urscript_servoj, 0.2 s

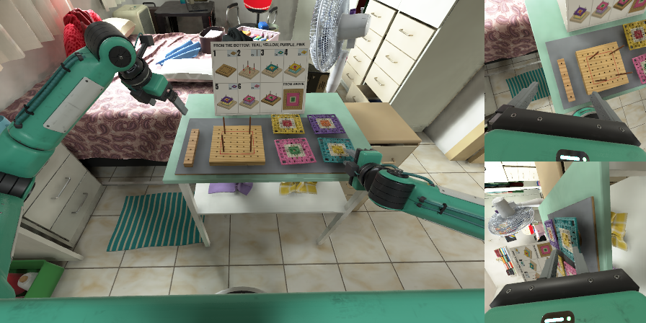R joints 36 75 -60 133 3 -60 -7, 555 -358 80, 88 -7 -47, -46 3 -89, 30. L joints 67 41 -46 105 67 -98 -155, 648 213 222, 39 -19 -90, -43 -90 0, 108. Torso joints 530. Base. Camera 132 -2 558, 65 -1 -76, -2 -100 0
servoj([0.6238, 1.3163, -1.0433, 2.3149, 0.0444, -1.0457, -0.1254]) # right
rq_move(185) # right
servoj([1.1767, 0.7148, -0.8061, 1.8369, 1.1700, -1.7116, -2.7040]) # left
rq_move(6) # left
set_torso([0.530])
set_base([0.000, 0.000, 0.0000])

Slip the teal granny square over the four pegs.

servoj([0.5788, 1.2820, -1.0625, 2.2602, -0.0212, -1.0039, -0.0953]) # right
set_base([0.000, 0.000, -0.0003])
